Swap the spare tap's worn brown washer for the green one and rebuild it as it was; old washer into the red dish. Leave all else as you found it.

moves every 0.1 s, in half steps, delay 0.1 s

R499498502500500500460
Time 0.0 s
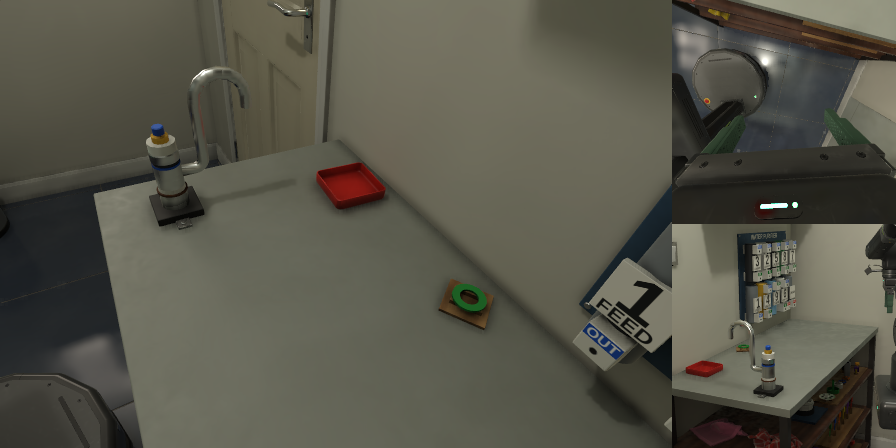C541 R426564257500600500573500432110e367456309

R499500517500500500460
R501502541500502500460
R502502570500504500500
R502504590500506500500
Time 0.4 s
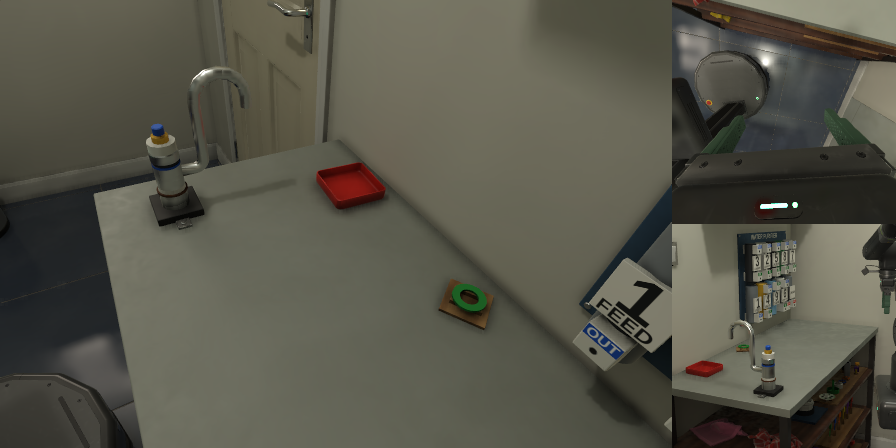C541 R426564263500600500572500431104e366455311

R503504602500506500460
R503506605500506500462
R503506605501506498500
R503506605501506498500
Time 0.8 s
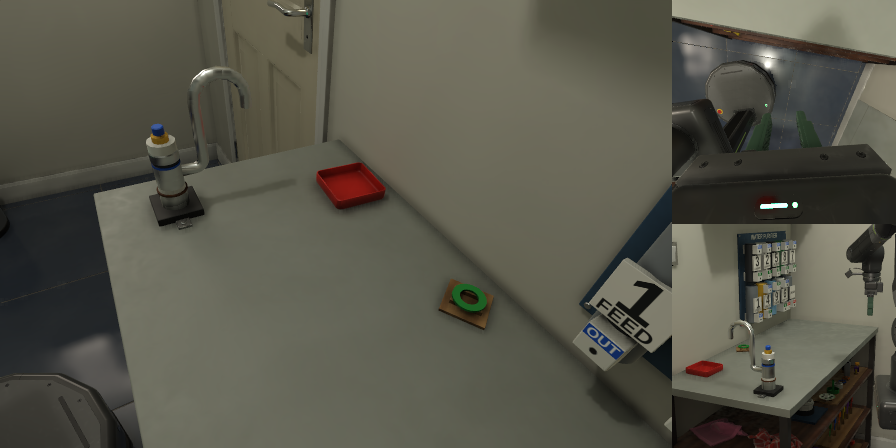C541 R427565285500600499569500427034e361453319

R503504605500506500500
R503504605502506501500
R503506605503506500500
R503506605501506498500
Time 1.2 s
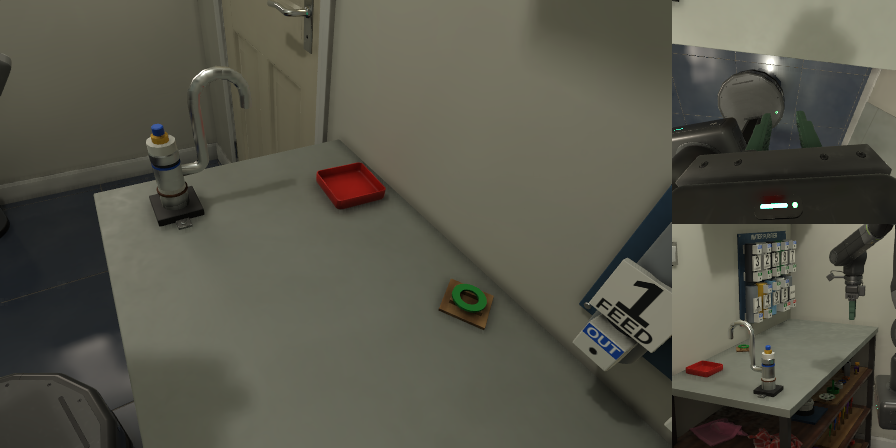C541 R428567308500600499565500424034e357452325

R503506605501506498500
R506504605502506501500
R506506605502506501500
R505506606503506500500
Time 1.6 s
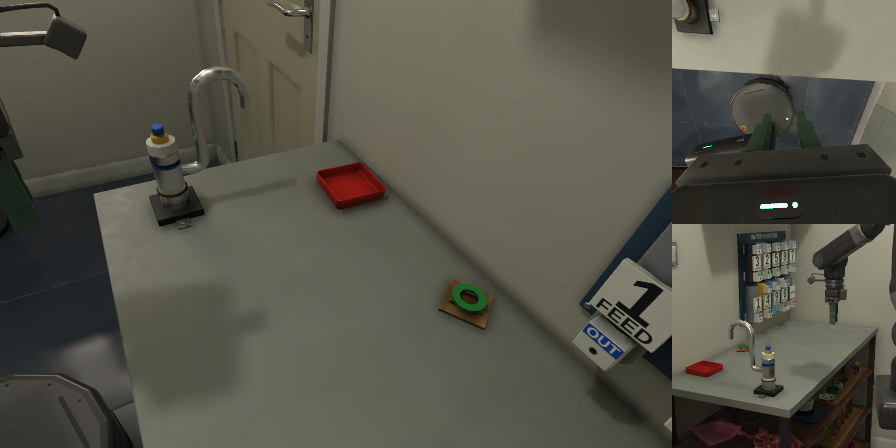C541 R429568331500600499562500421034e356452329

R503504605501506498500
R504504604500506500500
R506506605502506501500
R505506606503506500500
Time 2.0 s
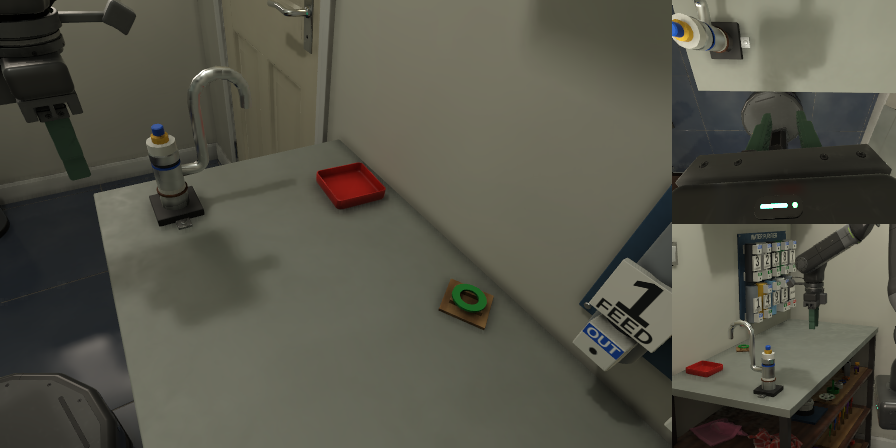C541 R430569353500600499558499419034e359453336

R503506605503506500500
R506506605501506498500
R507506603500506500500
R504504601502506501500
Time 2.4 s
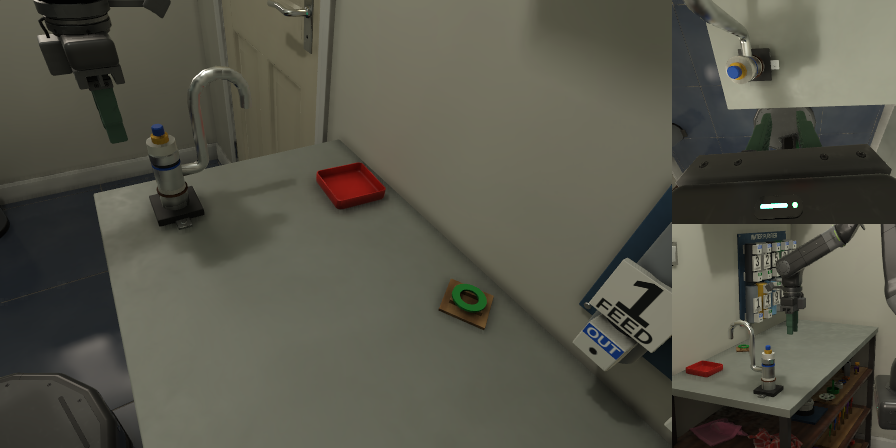C541 R431571376500600499554499416034e363455345

R503504585503506500500
R502502564
R501500536500502500500
R499500512
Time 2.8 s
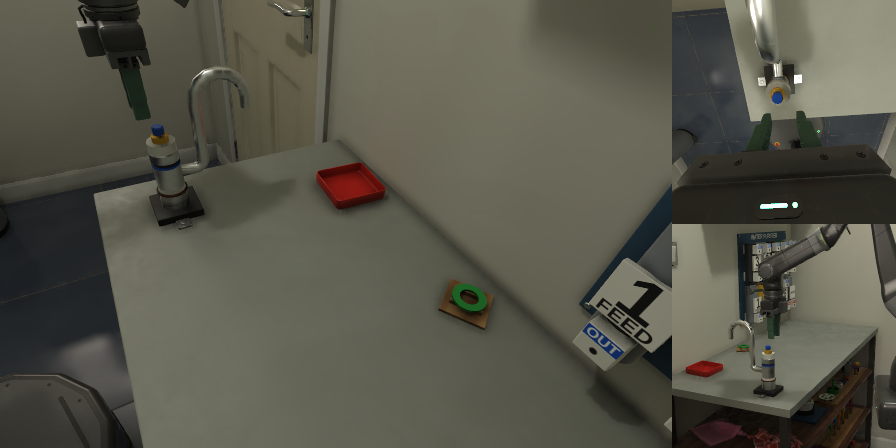C541 R431572393500600499551499414034e367458354

hold
R498498499
hold
R505508504
R513520510503502500500
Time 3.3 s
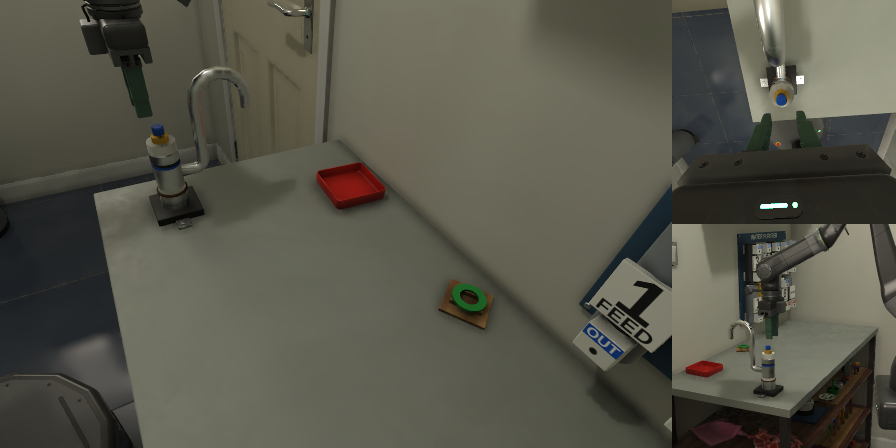C541 R431572394500600499551499414034e367459355

R513532512
R508538509500502500500
R504534505
R502526501
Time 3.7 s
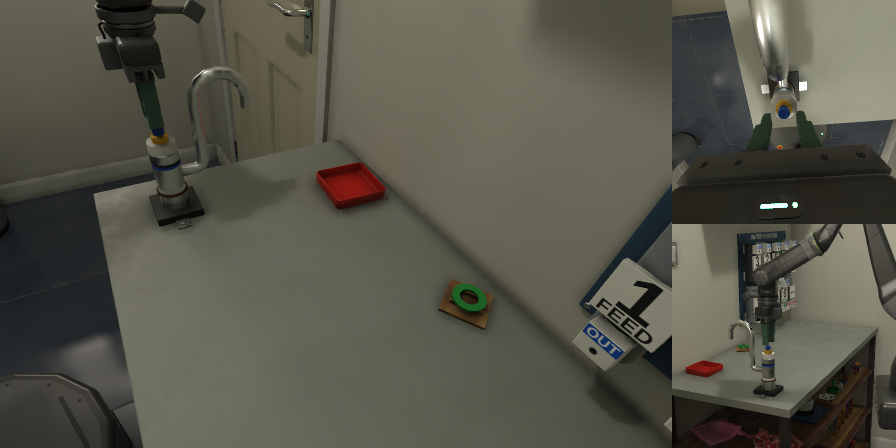C541 R434578397500600500550500413034e372462359

R498514499
hold
R498500499
hold
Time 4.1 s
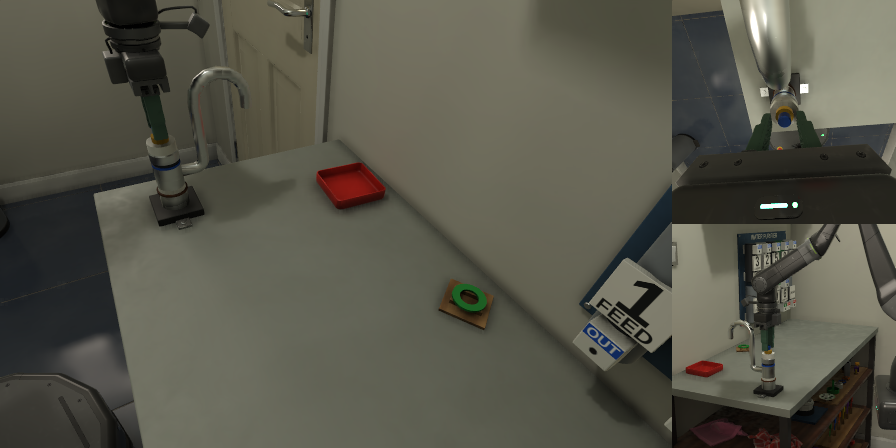C541 R434582397500600500550500413034e374463361

R498500499500500500466
hold
hold
hold
R498498499
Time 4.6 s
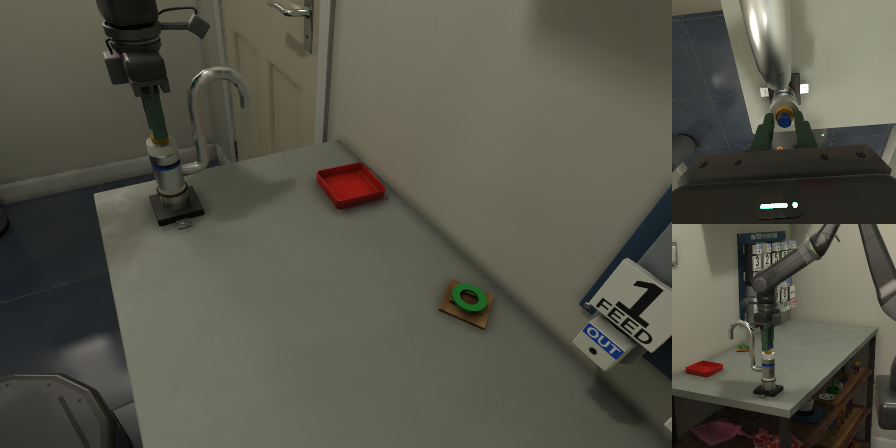C541 R434582397500600500550500413018e374463361

hold
hold
R498490499
R498476499
R498462499
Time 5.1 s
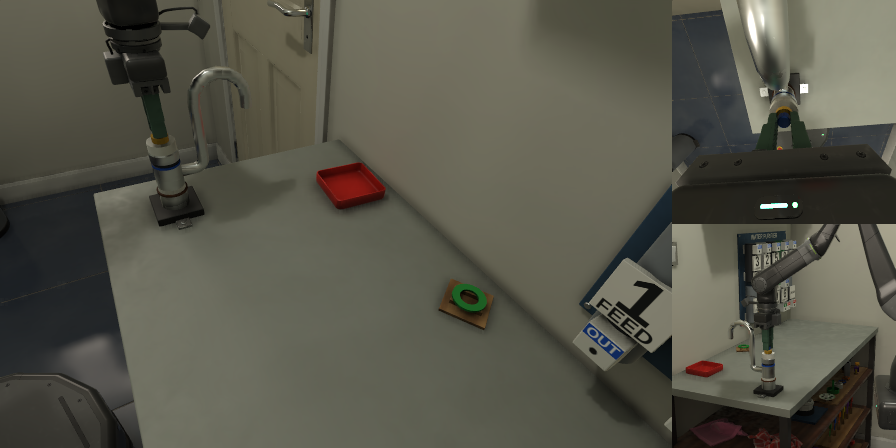C541 R435582397500600500550500413017e374463361

R498460499
R500476500
hold
hold
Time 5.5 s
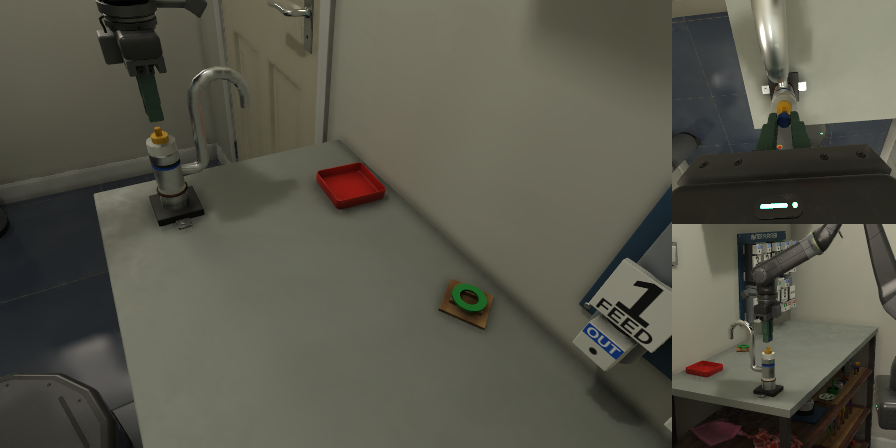C541 R435575397500600500550500413017e371461358

hold
R497498498
R498494496500500500506
R506480485
R517470468
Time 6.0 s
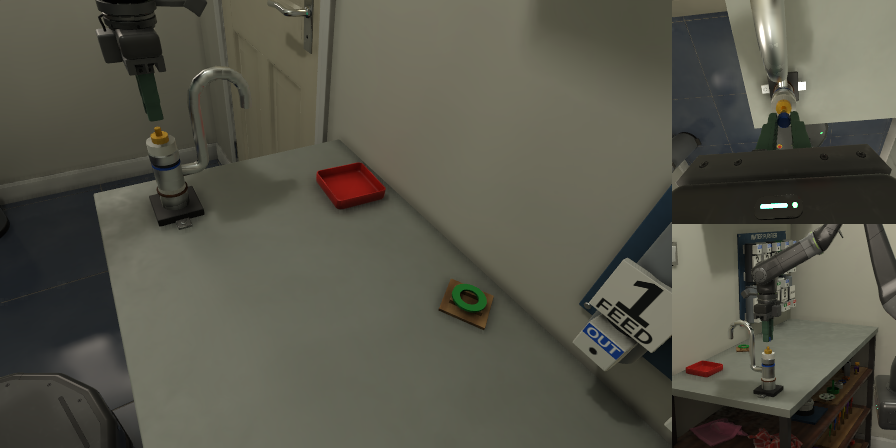C541 R435574396500600500550500413017e371461358

R532478439
R546492417
R554502406
R553512404
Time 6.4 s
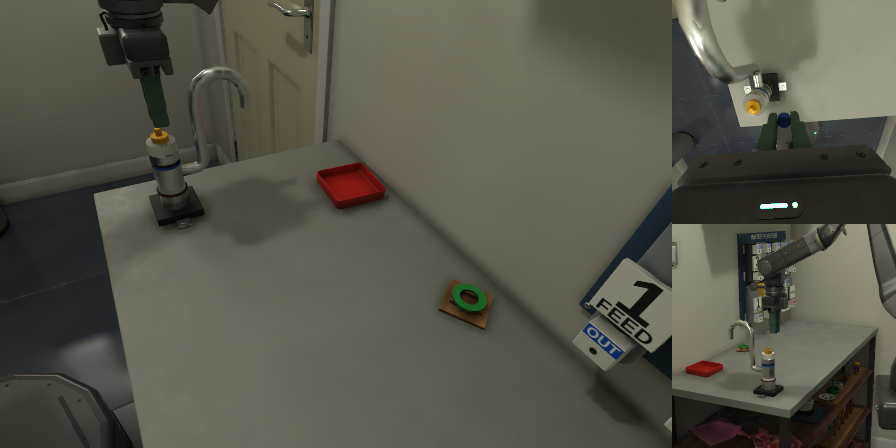C541 R443571382500600500550501413017e372460352

R550528408
R546546417
R539568432
R528586446
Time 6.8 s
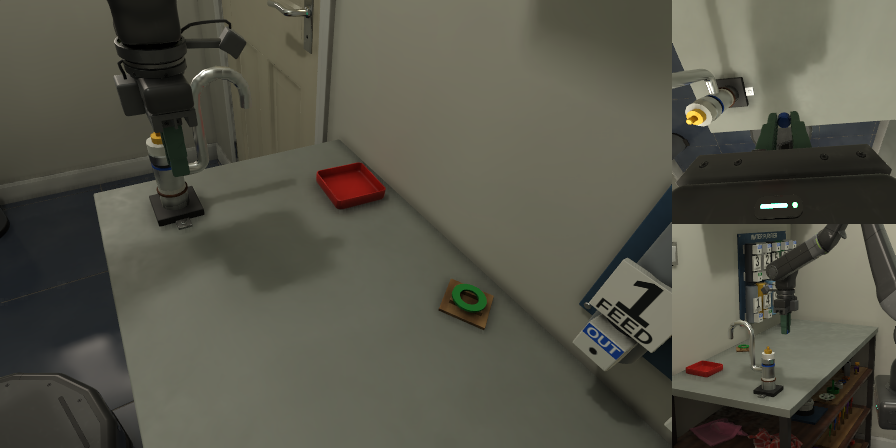C541 R454579363499600500550501413017e381462347

R518598466
R509604482
R502606491
R498602496
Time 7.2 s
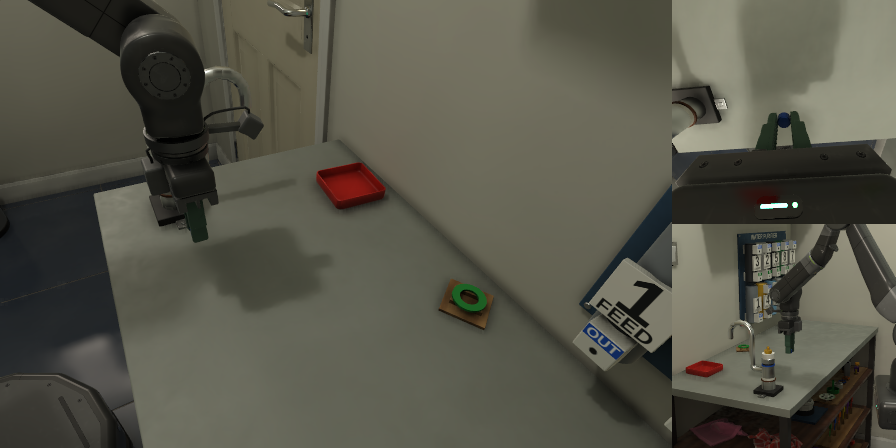C541 R458601356499600500550500413017e396471349

R497584500
R497562500
R497542500
R497526500
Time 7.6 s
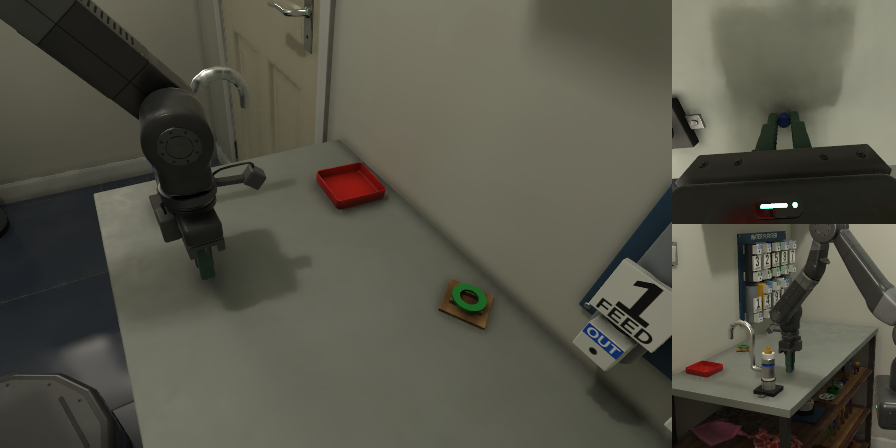C541 R458619356500600500550500413017e407481353

R497512500
hold
hold
R497500500500500500518
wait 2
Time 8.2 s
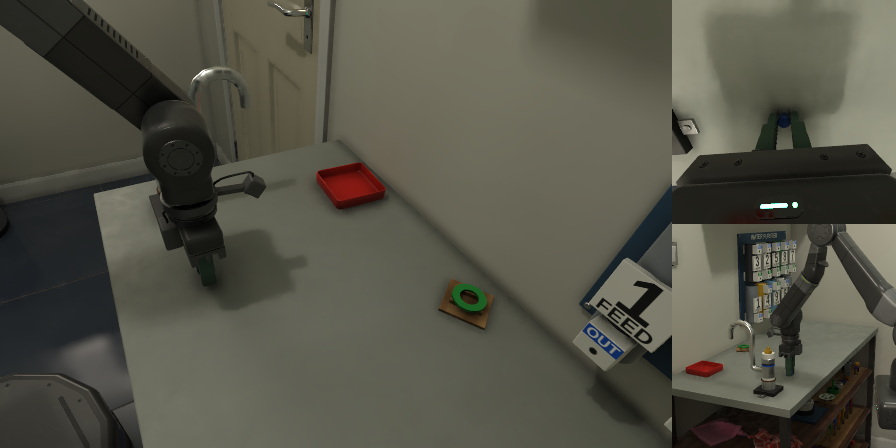C541 R458621356500600500550500413017e409483354

hold
hold
hold
R498492499
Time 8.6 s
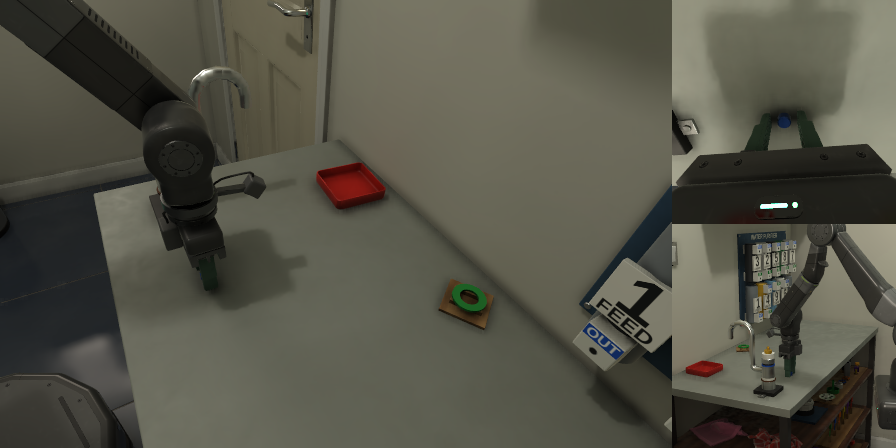C541 R458621356500600500550500413035e409484354

R498472499
R497446500500504500500
R497422500500520500500
R499406502500540500500
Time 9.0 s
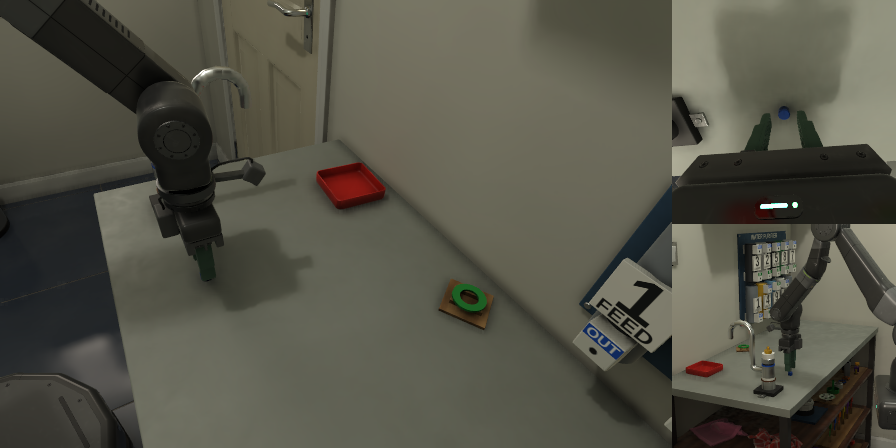C541 R458613356500600500547500412035e406480353

R496398505500554500500
R490398513500562500500
R483404525500570500500
R477412537500576500500
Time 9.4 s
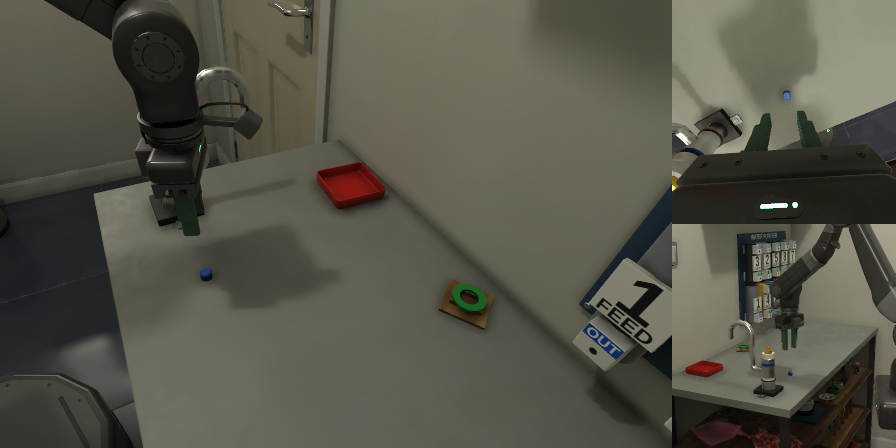C541 R457592358500600500507500400035e393469349

R469428547500582500500
R464446553500586500500
R463462562500588500500
R458472571500590500500
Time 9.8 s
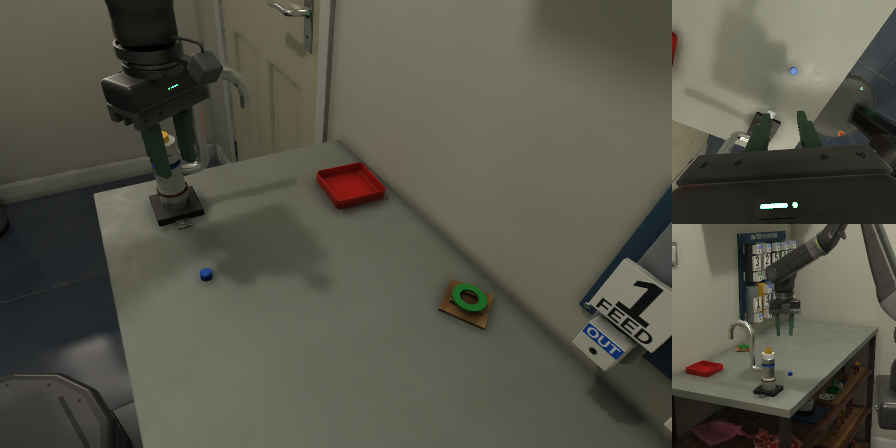C541 R450577369500600500447500415035e381462349

R452484579502590501500
R450492582502588501500
R451498578500588500500
R458504569501588498500
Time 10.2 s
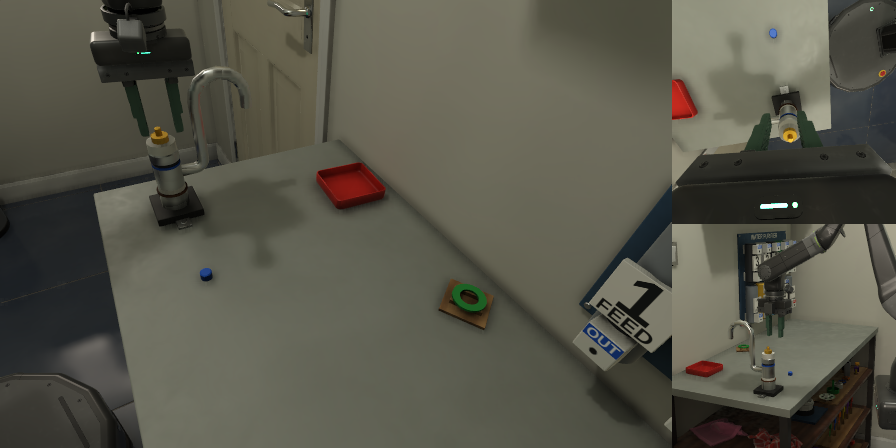C541 R440574386500600500406500467035e374461354

R470518550501588498500
R479528531502586501500
R489528514502574501500
R496524505500556500500
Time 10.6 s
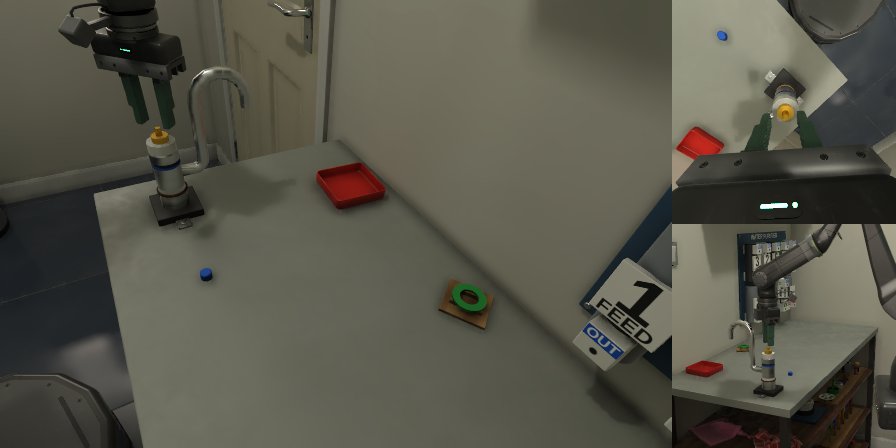C541 R434579396500600500405500530035e372462359

R498524499501530498500
R497522498501510498500
R498512499
R498504499
